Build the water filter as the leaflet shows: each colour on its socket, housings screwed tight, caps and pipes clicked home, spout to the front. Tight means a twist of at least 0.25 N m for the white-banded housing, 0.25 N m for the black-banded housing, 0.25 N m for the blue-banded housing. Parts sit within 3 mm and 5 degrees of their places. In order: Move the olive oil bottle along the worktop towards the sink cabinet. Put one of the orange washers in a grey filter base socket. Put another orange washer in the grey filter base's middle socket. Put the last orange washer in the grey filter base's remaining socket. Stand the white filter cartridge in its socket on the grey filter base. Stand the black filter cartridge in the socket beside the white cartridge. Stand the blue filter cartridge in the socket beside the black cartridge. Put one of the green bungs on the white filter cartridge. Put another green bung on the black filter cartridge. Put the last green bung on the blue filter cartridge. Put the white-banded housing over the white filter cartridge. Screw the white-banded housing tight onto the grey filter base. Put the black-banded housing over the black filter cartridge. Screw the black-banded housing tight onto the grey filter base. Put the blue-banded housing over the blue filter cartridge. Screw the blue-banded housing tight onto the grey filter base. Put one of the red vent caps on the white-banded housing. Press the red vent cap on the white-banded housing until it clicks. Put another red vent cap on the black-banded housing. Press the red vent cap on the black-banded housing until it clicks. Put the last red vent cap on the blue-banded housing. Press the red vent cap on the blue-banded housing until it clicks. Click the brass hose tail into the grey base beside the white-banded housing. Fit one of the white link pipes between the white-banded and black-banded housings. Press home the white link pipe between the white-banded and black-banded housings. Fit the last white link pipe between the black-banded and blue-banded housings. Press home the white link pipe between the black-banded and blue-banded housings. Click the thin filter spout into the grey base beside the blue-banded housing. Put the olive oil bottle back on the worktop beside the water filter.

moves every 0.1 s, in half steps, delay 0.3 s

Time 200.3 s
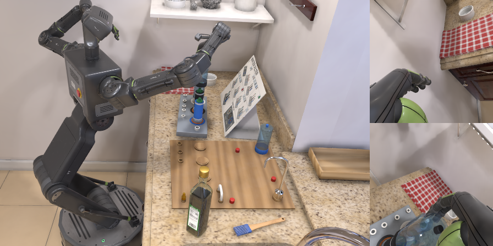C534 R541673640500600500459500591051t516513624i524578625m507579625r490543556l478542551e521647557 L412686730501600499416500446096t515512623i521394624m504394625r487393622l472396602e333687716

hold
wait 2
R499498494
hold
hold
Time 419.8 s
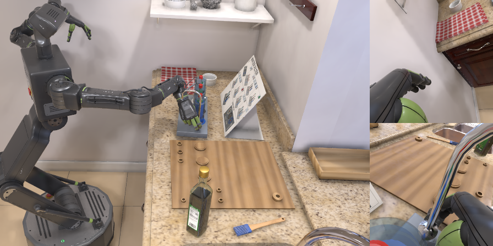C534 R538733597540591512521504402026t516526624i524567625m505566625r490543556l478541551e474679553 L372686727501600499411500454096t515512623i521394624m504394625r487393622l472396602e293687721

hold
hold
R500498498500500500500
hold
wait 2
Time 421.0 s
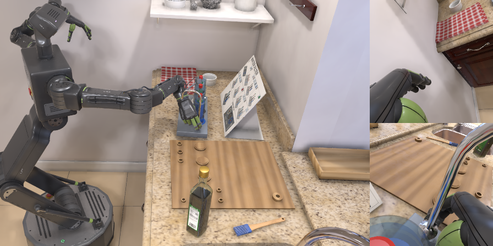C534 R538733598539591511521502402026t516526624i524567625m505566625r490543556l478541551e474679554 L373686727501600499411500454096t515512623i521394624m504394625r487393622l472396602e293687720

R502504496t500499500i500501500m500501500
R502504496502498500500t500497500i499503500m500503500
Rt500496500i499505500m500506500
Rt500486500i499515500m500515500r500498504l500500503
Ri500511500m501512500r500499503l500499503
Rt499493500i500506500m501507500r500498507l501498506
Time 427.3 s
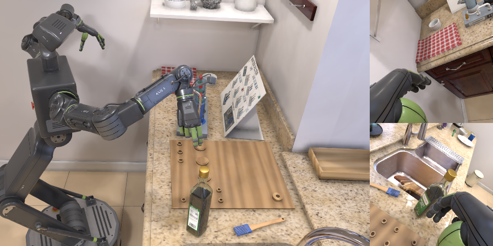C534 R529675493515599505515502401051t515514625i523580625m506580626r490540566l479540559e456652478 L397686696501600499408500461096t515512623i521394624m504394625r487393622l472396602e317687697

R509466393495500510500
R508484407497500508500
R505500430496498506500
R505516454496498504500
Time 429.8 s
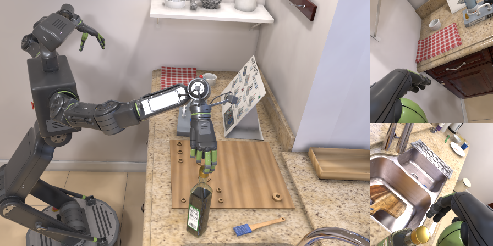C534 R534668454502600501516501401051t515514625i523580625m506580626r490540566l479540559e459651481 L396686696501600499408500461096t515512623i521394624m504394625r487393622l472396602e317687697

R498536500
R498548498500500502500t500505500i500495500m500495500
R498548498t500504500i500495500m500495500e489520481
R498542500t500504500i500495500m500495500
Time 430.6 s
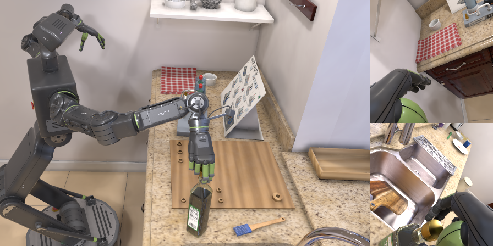C534 R533682454501600501516501401034t515522625i523570626m506570626r490540566l479540559e456658475 L397686696501600499408500461096t515512623i521394624m504394625r487393622l472396602e317687697

Rt500505500i500494500m500494500
Rt500505500i500494500m500494500
Rt500507498i500496498m500497498
Rt502522492i499490496m500491495r500500497l500500498
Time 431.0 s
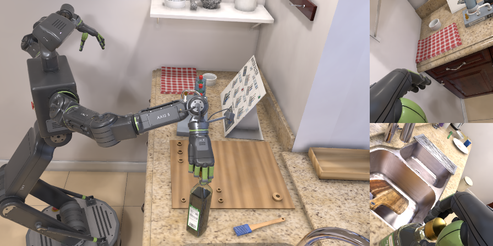C534 R533683454501600501516501401022t515527625i524564626m506564626r490540566l479540559e456658475 L397686696501600499408500461096t515512623i521394624m504394625r487393622l472396602e317687697

Rt504535485i497484493m499485492
Rt504537483i497481493m499482491r500500497l501500497
Ri497480492m499481491r500500497
R498492502t504536483r500500497l501501498
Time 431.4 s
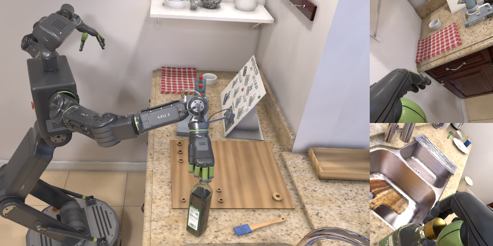C534 R533683454501600501516501401018t515530624i524563625m506563625r490540564l479540558e456658475 L397686696501600499408500461096t515512623i521394624m504394625r487393622l472396602e317687697

R498476504500498500500r500500497l500500498
R495456510498494500500r500500497l500500498
R486444533498484498500
R474440560500476498500r500501497l500501498
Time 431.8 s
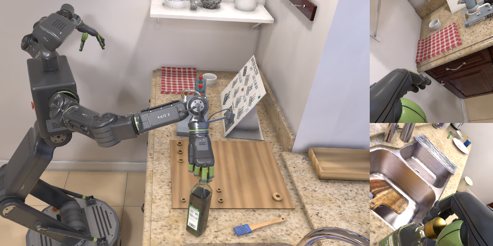C534 R533682454500600501516501401017t515530624i526562625m505562625r490540561l479540555e456658475 L397686696500600499408500461096t515512623i521394624m504394625r487393622l472396602e317687697

R461446585500468500500
R455456607500460500500e475498482
R455468617502460500500t505536483r500501499l500501498e481498487
R458474619502460502500e488496495
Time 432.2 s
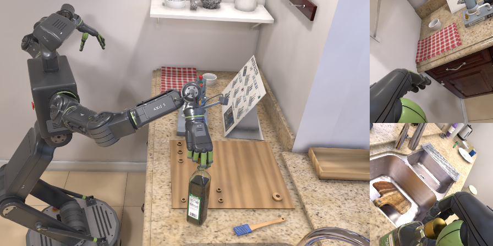C534 R529672465501600500533500406017t515530624i526562625m504562625r490541558l478541553e453656473 L397686696500600499408500461096t515512623i521394624m504394625r487393622l472396602e317687697

R460480621500458502500e496490502
R462484623500458502500i494480492r499501499e500488506
R464486627502458502500e507480514
R464488627502458502500e509472519
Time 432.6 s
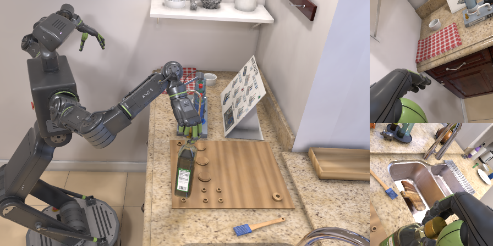C534 R520667491501600500561499421017t515530624i526562625m504562625r490542557l478542551e450656471 L397686696500600499408500461096t515512623i521394624m504394625r487393622l472396602e317687697

R466490626502458502500e510470523
R468492626502458500500e514468529
R470494626502458500500e516466535
R472494626502458502500e519462543
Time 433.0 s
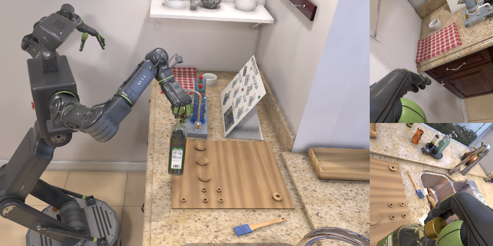C534 R512666518501600499583499444017t517530624i522563625m504561625r490542556l478542551e452651475 L397686696500600499408500461096t515512623i521394624m504394625r487393622l472396602e317687697

R474498628502458502500t502536483r500501500e523464549
R476498628502458502500e525466552
R478500628502458502500e526468558
R480500626502458500500e526472562
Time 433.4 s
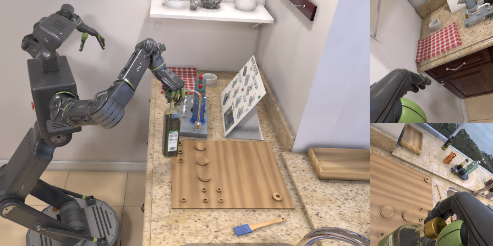C534 R506666545501600499596499472017t517530624i522563625m504561625r490542556l478542551e456643484 L397686696501600499408500461096t515512623i521394624m504394625r487393622l472396602e317687697

R482500627504458500500e526476568
R482502627504458502500e527478572
R484504627502458502500t501536483e527484578
R486504627502458500500e527490582
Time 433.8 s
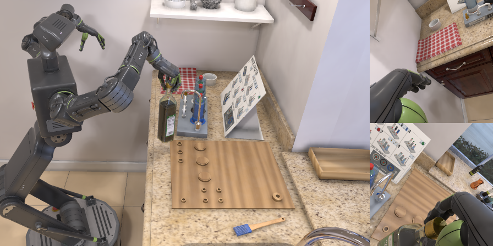C534 R501668573501600499600499504017t516530624i522563625m504562625r490543556l478542551e462637498 L397686697500600499408500461096t515512623i521394624m504394625r487393622l472396602e317687697

R490508625502458500500e526498585
R492508625504458502500e524504587
R494510625504458502500e522510589
R496512623504460500500e520516593
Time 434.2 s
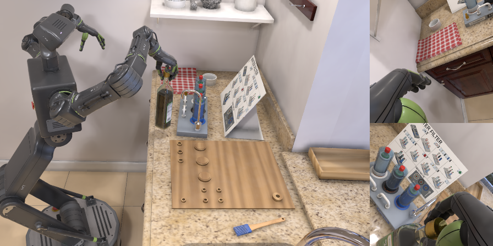C534 R498670601500600499593500535017t515530624i522563625m504562625r490543556l478542551e468634516 L397686697500600499408500461096t515512623i521394624m504394625r487393622l472396602e317687697

R497516612504462500500e518524587
R500518598504466500500e513528579
R503518570502474500500e510526557
R503516542502482500500e508520536
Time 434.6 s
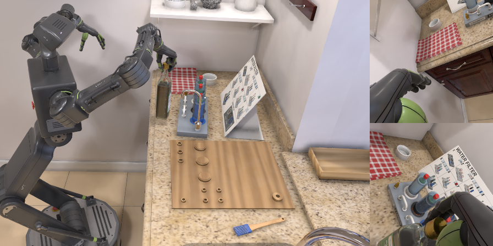C534 R496675628500600499578501562017t515530624i522563625m504562625r490543556l478542551e472638536 L397686697500600499408500461096t515512623i521394624m504394625r487393622l472396602e317687697

R503506516t501535483e505512516
R502498500e500504506
Re498500502
hold
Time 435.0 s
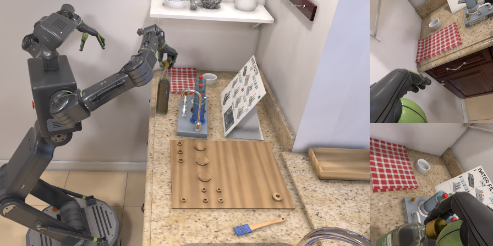C534 R497680639500600499568501573017t515530624i522563625m504562625r490543556l478542551e474642544 L397686697501600499408500461096t515512623i521394624m504394625r487393622l472396602e317687697

hold
hold
R498492496
R498492494
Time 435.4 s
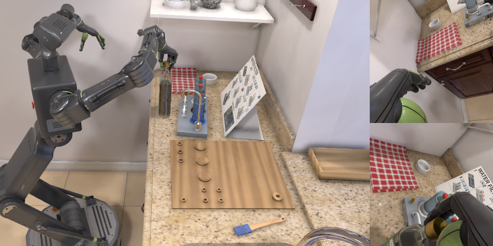C534 R497680639500600500569500573017t512530624i522562625m504562625r490543556l478542551e474642544 L397686697501600499408500461096t515512623i521394624m504394625r487393622l472396602e317687697

Rt505536484m501481490
hold
hold
hold
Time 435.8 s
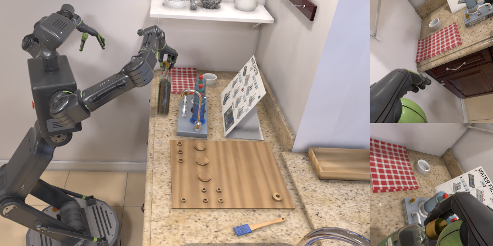C534 R497680639500600500569500573017t512530624i522562625m504562625r490543556l478542551e474642544 L397686697501600499408500461096t515512623i521394624m504394625r487393622l472396602e317687697

R498494496
R502498496500500502500
R504502496498500504500
R502504496
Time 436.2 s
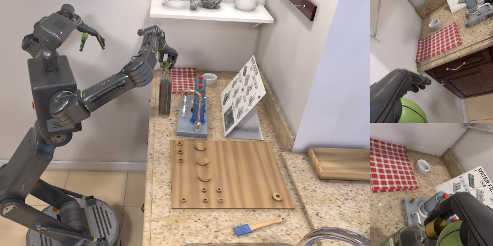C534 R497680639500600500569500573017t512530624i522562625m503562625r490543556l478542551e474642544 L397686697500600499408500461096t515512623i521394624m504394625r487393622l472396602e317687697

R500504498
R498502496
R496502496
R498504496t506536484m502481490
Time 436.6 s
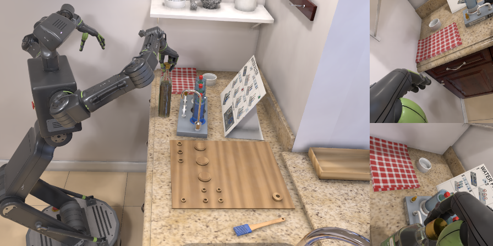C534 R498682639498600499569502573017t512530624i522562625m503562625r490543556l478542551e475643545 L397686697500600499408500461096t515512623i521394624m504394625r487393622l472396602e317687697

R500492496
hold
hold
hold
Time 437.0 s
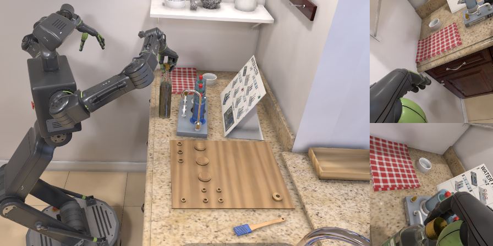C534 R497682638498600499569502573017t512530624i522562625m504562625r490543556l478542551e475644545 L396686697501600499408500461096t515512623i521394624m504394625r487393622l472396602e317687697

hold
hold
R498498496t504530488i499484494m501484492
Rt501512497i500494498m501494498
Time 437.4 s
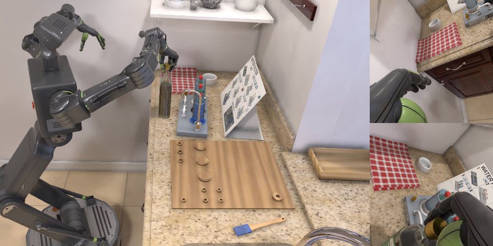C534 R498682638498600499569502573017t513530624i522562625m504562625r490543556l478542551e475644545 L397686697500600499408500461096t515512623i521394624m504394625r487393622l472396602e317687697

Rt500499500i500501500m500501500
Rt500497500i499503500m500503500
Rt500496500i499505500m499505500
R500498498t501486500i500516500m500516500r500500503l500499501
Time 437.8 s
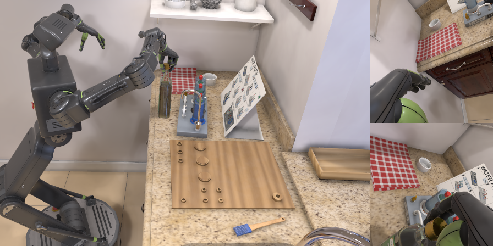C534 R497682638498600499569502573020t513528624i523563625m504563625r490543556l478542551e475644544 L396686697501600499408500461096t515512623i521394624m504394625r487393622l472396602e317687697

Rt502480499i501518500m501518500r500500504l501498505
Rt503482499i501513500m502513500r500499504l500499504
Rt502493500m502505500r500498506l501499506
Rt501502501r500497504
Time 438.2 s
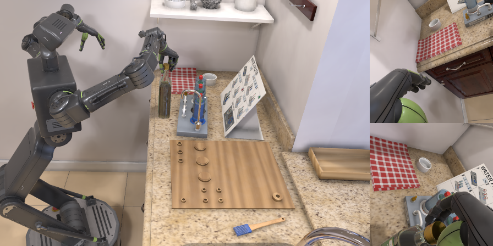C534 R498682638498600499569502573048t514515624i523577626m504577626r490543559l478541552e475644545 L397686697501600499408500461096t515512623i521394624m504394625r487393622l472396602e317687697

Rr500498503l501499504
Rt500504500r500500502l500500502
R498494496r500500502l500500501
R498474496
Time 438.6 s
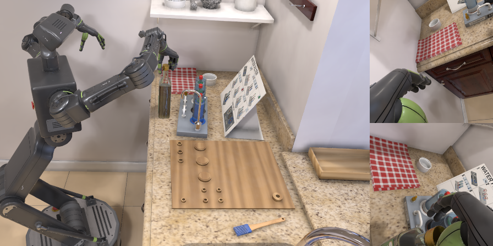C534 R498682639498600499569502573058t515509625i523582625m506582625r490540564l479539558e475644545 L397686697501600499408500461096t515512623i521394624m504394625r487393622l472396602e317687697

R500450496
R497444492
R495448486
R496448462
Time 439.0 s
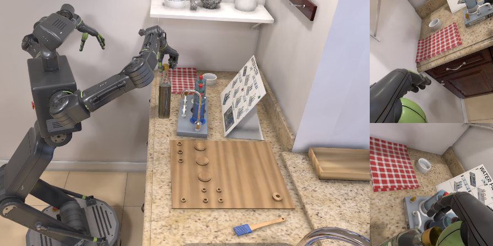C534 R498677638498600499569502573056t516511624i523582625m506582625r490540566l479539559e474642545 L397686697500600499408500461096t515512623i521394624m504394625r487393622l472396602e317687697

R494448434e493476446
R490452412e493480424
R488454401e493488416
R487460397e492494414
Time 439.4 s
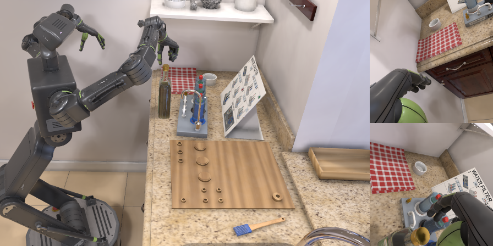C534 R497667633498600499569502573056t516511624i523582625m506582625r490540566l479539559e473639543 L396686697501600499408500461096t515512623i521394624m504394625r487393622l472396602e317687697

R485462397e488498415
R487466399e487504419
R488470403e483506425
R491474418
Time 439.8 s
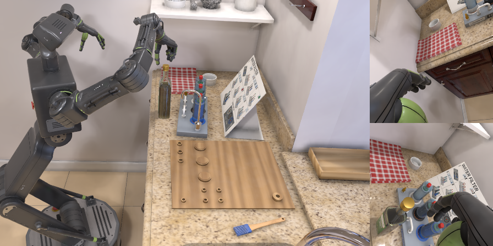C534 R494657609499600500569501573056t516511624i523582625m506582625r490540566l479539559e470636520 L397686697501600499408500461096t515512623i521394624m504394625r487393622l472396602e317687697

R492482438
R496490466
R499496488
hold
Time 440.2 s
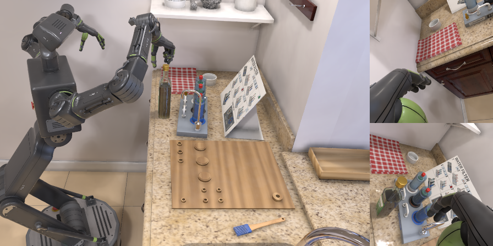C534 R492652592499600499569501573056t516511624i523582625m506582625r490540566l479539559e467638506 L396686697501600499408500461096t515512623i521394624m504394625r487393622l472396602e317687697

hold
hold
hold
hold
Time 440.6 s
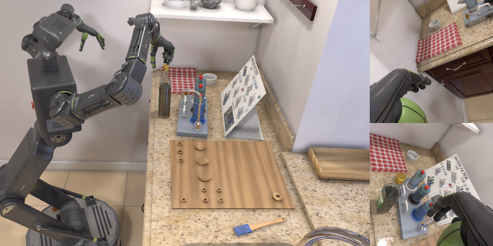C534 R492652590498600499569502573056t516511624i523582625m506582625r490540566l479539559e467638505 L396686697501600499408500461096t515512623i521394624m504394625r487393622l472396602e317687697

R502500496
hold
hold
hold
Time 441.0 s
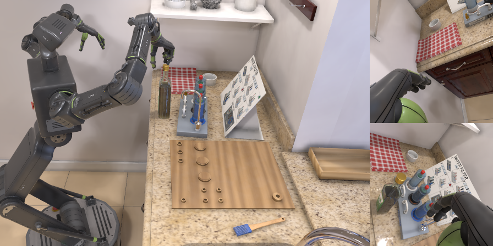C534 R492652590498600499569502573056t516511624i523582625m506582625r490540566l479539559e467638505 L396686697501600499408500461096t515512623i521394624m504394625r487393622l472396602e317687697

hold
hold
hold
hold
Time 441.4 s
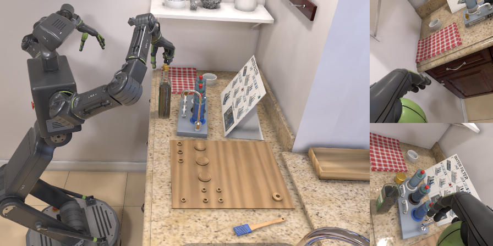C534 R492652590498600499569502573056t516511624i523582625m506582625r490540566l479539559e467638505 L396686697501600499408500461096t515512623i521394624m504394625r487393622l472396602e317687697

hold
hold
hold
hold
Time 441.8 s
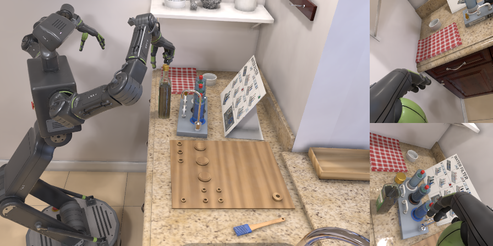C534 R492652590498600499569502573056t516511624i523582625m506582625r490540566l479539559e467638505 L396686697501600499408500461096t515512623i521394624m504394625r487393622l472396602e317687697

done
